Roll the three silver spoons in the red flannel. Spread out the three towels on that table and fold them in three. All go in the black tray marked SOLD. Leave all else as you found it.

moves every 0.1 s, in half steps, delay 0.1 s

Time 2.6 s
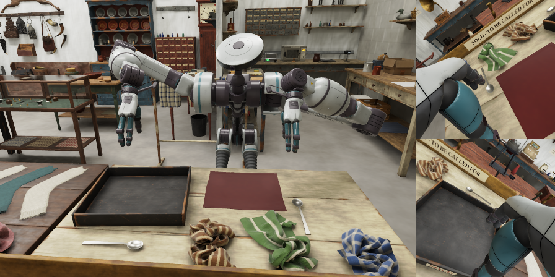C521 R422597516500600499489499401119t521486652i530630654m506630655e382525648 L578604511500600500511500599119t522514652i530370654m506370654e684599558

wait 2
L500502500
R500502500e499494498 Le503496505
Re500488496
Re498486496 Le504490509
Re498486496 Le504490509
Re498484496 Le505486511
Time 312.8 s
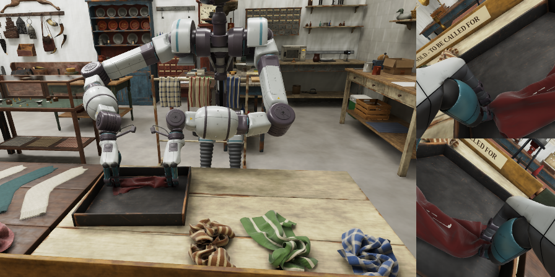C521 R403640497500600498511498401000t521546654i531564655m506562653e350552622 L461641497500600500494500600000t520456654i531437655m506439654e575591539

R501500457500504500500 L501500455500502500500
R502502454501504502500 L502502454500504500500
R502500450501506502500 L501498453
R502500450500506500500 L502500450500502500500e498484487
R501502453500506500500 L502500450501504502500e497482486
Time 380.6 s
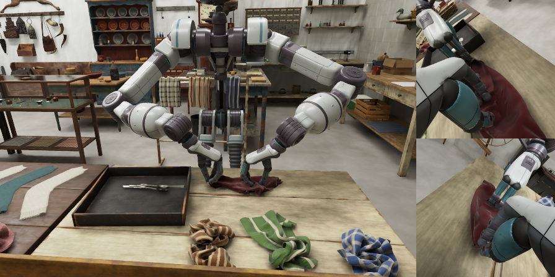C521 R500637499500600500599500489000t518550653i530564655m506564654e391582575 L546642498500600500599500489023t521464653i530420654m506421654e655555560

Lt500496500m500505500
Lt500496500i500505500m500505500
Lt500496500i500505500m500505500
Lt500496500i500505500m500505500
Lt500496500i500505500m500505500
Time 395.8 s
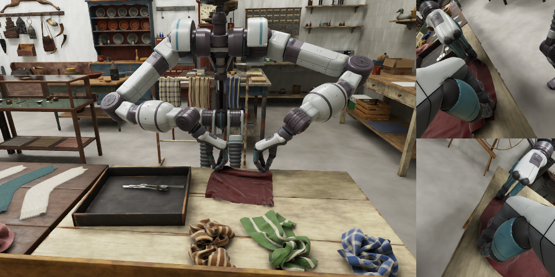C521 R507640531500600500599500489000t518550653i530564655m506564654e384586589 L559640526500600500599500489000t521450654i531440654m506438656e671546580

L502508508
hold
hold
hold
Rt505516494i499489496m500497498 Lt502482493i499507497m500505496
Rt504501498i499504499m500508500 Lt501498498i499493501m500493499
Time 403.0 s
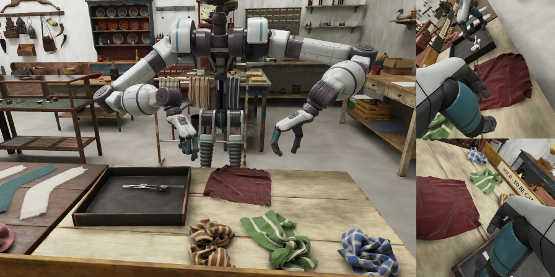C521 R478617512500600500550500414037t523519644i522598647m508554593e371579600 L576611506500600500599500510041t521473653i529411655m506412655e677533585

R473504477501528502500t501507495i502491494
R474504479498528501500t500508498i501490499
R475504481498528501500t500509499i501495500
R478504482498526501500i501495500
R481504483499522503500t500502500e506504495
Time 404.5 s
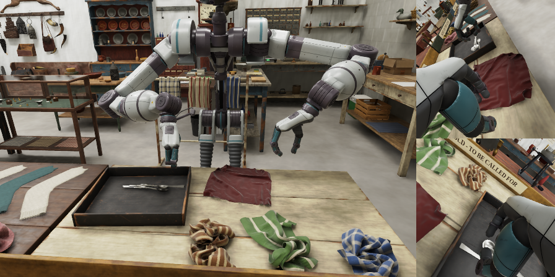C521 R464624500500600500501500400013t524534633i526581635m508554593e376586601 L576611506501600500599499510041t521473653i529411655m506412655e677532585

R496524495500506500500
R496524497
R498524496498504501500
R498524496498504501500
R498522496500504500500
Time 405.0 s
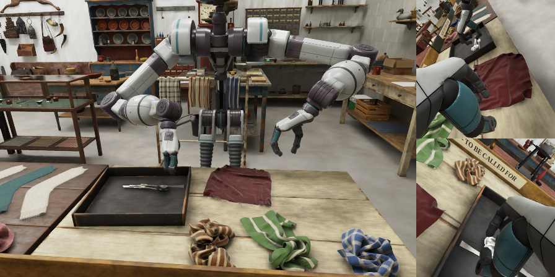C521 R463630499500600500496500400013t524534633i526582635m508554593e378588603 L576611506501600500599499510041t521473653i529411655m506412655e677532585

R498520496500504500500
R498520496
R497518499500502500500
R497514499500502500500
R499508498500502500500
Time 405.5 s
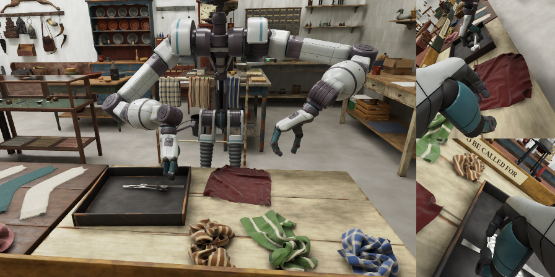C521 R462635498500600500494500400013t524534633i526582635m508554593e379591604 L576611506501600500599499510041t521473653i529411655m506412655e677532585

R500504500
hold
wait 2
R500504500
R500508500
R502514499498502501500e500500500
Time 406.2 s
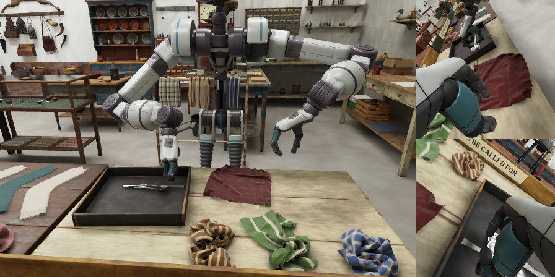C521 R462637498500600500493500400013t524534633i526582635m508554593e380591604 L576611506501600500599499510041t521473653i529411655m506412655e677532585

R502516499e500502500
R502516499
R503518501
R503516501497500499500
R503518501
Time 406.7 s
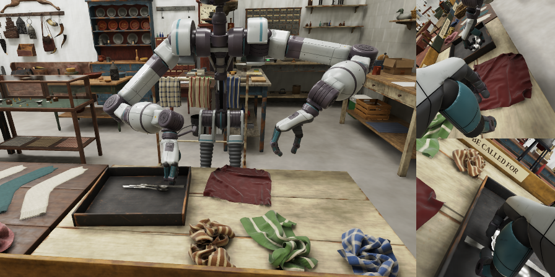C521 R463641498500600499492499400013t524534633i526582635m508554593e380592604 L576611506501600500599499510041t521473653i529411655m506412655e677533585

R501516502498502501500
R503514501
R503514501
R502510499
R500504500
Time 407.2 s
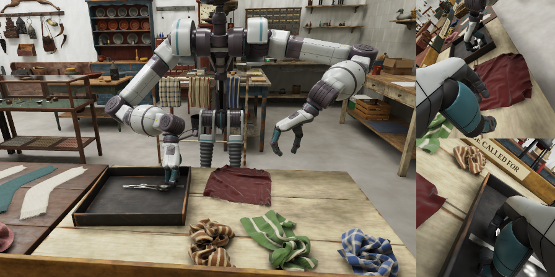C521 R463645498499600498491498400013t524534633i526582635m508554593e381594606 L576611506501600500599499510041t521473653i529411655m506412655e677533585

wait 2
R500500500
Rt500501500i500499500
Rt500504500i500496500
hold
Rt500504500i500496500
Ri501496500
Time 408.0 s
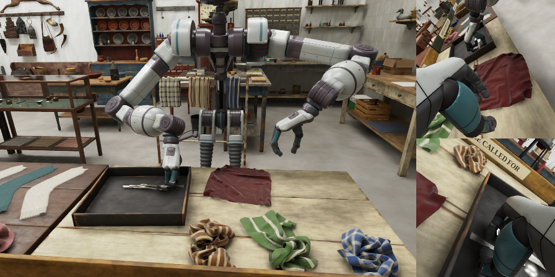C521 R463646498499600498491498400009t524537633i526579635m508554593e382594606 L576611506501600500599499510041t521473653i529411655m506412655e677533585

Ri501496500
Rt500502500i501496500
Rt500503500i500496500
Rt500503500i500496500
Rt500504500i500496500
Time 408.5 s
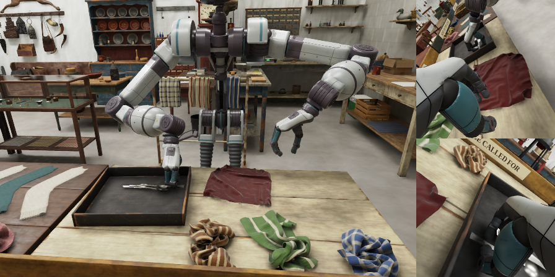C521 R463646498499600498491498400003t524540633i527573635m508554593e382594606 L576611506501600500599499510041t521473653i529411655m506412655e677533585

Rt500504500i501496500
Rt500504500i501496500
Rt500504500i500495500
Rt500504500
Rt500504500
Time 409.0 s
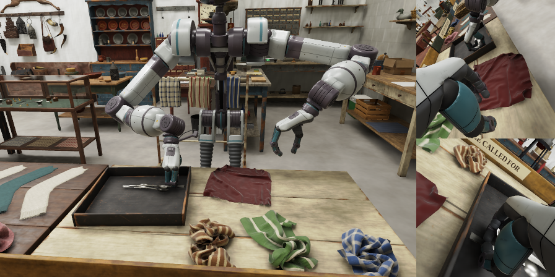C521 R463646498499600498491498400000t524546633i528567635m508554593e382594606 L576611506501600500599499510041t521473653i529411655m506412655e677533585

Rt500504500i500499500
Rt500500499
Rt500501499i500497499m500500498
Rt500501499m500500496
hold
Rm500500496
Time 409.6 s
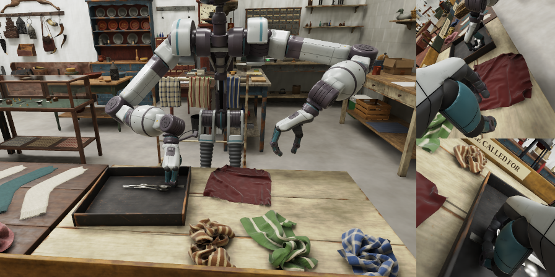C521 R463646498499600498491498400000t524548633i528565636m508554590e382594606 L576611506501600500599499510041t521473653i529411655m506412655e677533585

Ri500498499m500500496
hold
hold
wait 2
R499500503
R498500505
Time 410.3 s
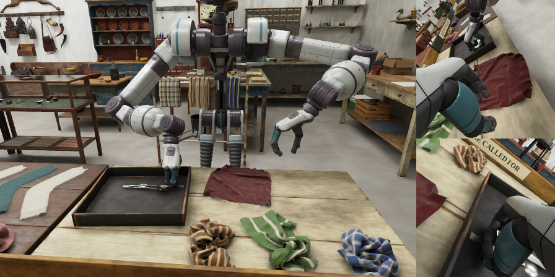C521 R463646498499600498491498400000t524548633i528565636m508555586e382594606 L576611506501600500599499510041t521473653i529411655m506412655e677533585

R497500508
R496500511
R496500511
R496500511500502500500
R496500511i500499499
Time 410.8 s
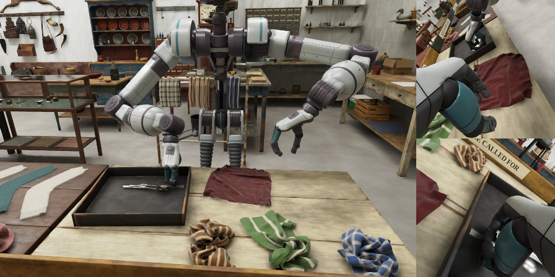C521 R462645500499600498491498400000t524548633i528565636m508555586e380594608 L576611506500600500599500510041t521473653i529411655m506412655e677533585

R497500512
R495500513
R495500513
R494500512
R496500511
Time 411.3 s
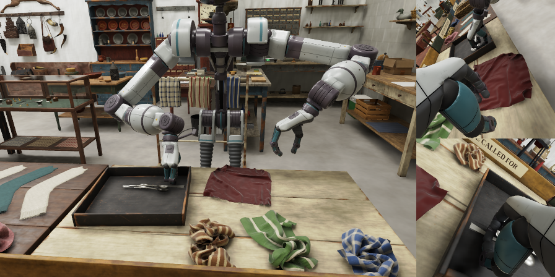C521 R461645504499600498490498400000t524548633i528565635m508555586e379594610 L576611506500600500599500510041t521473653i529411655m506412655e677533585

R497500512500502500500
R497498512
R498498510
R497500508
R496500506
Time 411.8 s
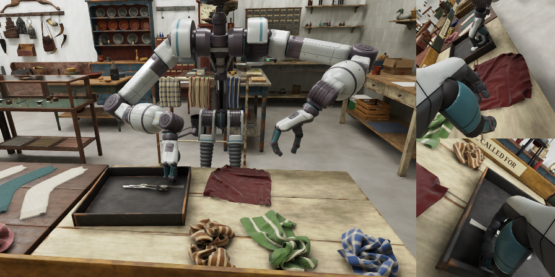C521 R461645507499600498489498401000t524548633i528565635m508555586e378593613 L576611506500600500599500510041t521473653i529411655m506412655e677533585

R496500506t500501499
hold
hold
hold
R499492498i500499499
R497482495t500496500i500505500m500500501
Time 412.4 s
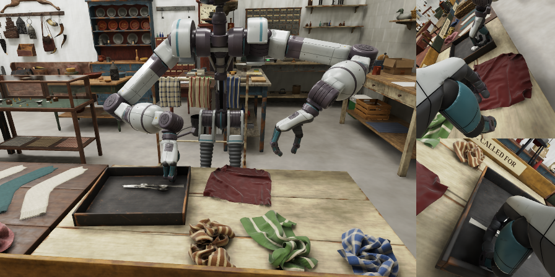C521 R460645508499600498489498401000t524548633i528565635m508555586e377593614 L576611506501600500599499510041t521473653i529411655m506412655e677533585

R495474489t500487501i498516500m500500503e491486491
R492472488t500484500i497521500m500502504e492484488
R492474488t500484502i498518500m500501504e493488490
R490480489t500490502m500500505e494492492
R485484487t500496500e493490495
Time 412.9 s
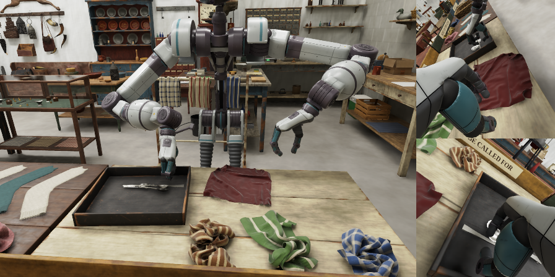C521 R459639506499600498489498401017t524533633i525585635m508556589e375590611 L576611506501600500599499510041t521473653i529411655m506412655e677532585

R480488485t500499499m500499502e489488496
R474492484500502500500e488486499
R468492484
R463490483502502499500
R459494484
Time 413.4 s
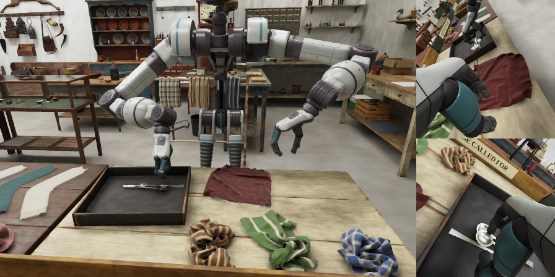C521 R452636502499600498489498401022t524529634i525588635m508554593e373587611 L576611506500600500599500510041t521473653i529411655m506412655e677532585

R458494483502502499500
R458494483
R462494485500502500500
R463494487500502500500
R468496489
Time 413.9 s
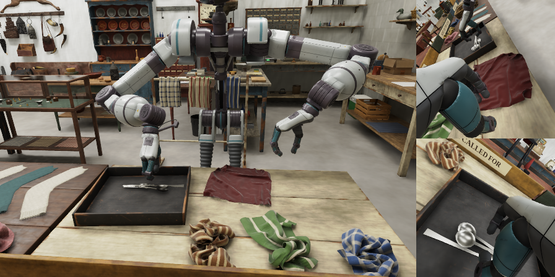C521 R442634498500600499487499401022t524529633i525588635m508554593e369582612 L576611506501600500599499510041t521473653i529411655m506412655e677532585

R478498491500502500500
R488498494
hold
hold
hold
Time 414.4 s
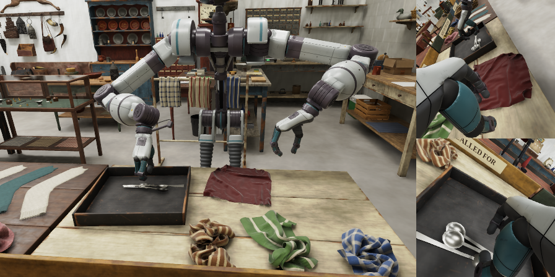C521 R436633496500600500486500401022t524529633i525588635m508554593e367580613 L576611506501600500599499510041t521473653i529411655m506412655e677532585

R500506500
R502512499
R504516500
R505518497
R505520497498502501500e505506497
R505520497
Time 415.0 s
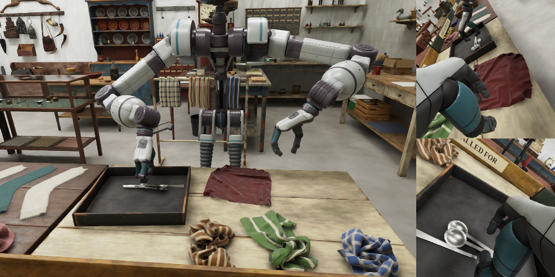C521 R437636495500600500486500401022t524529633i525588635m508554593e368581613 L576611506501600500599499510041t521473653i529411655m506412655e677532585

R505520497
R506520499
R504520498498502501500
R504518498
R504516498
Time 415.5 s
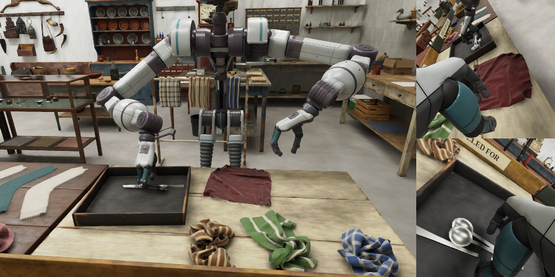C521 R438641495500600499485499401022t524529633i525588635m508554593e370584612 L576611506501600500599499510041t521473653i529411655m506412655e677532585

R502510499497500499500
R500506500
R500502500500500500500
hold
hold
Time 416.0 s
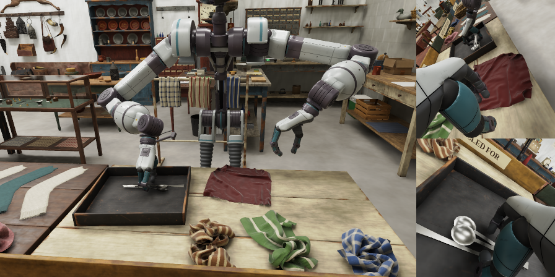C521 R439644494499600497484497401022t524529633i525588635m508554593e371585613 L576611506501600500599499510041t521473653i529411655m506412655e677532585

Rt500502500i500498500
Rt500505500i500495500
hold
Ri500495500
Ri500495500
Rt500501500i500495500
